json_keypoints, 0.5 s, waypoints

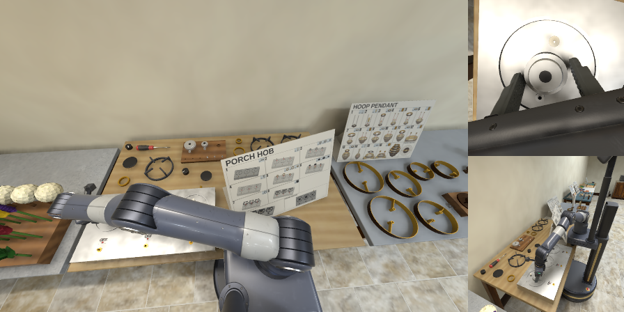R 259 668 79, 18 10 -98, 49 -87 0, 64. Base. Camera 13 150 778, 59 -5 -81, -9 -100 0
{"arm": {"points": [237.2, 655.9, 196.3, 238.4, 704.5, 78.8, 279.4, 630.8, 79.0]}, "base": [0.0, 0.0, 0.000]}

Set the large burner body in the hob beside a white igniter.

{"arm": {"points": [274.9, 627.1, 261.1, 270.8, 685.7, 143.5, 323.0, 591.9, 143.9]}, "base": [-0.1, 0.0, 0.000]}
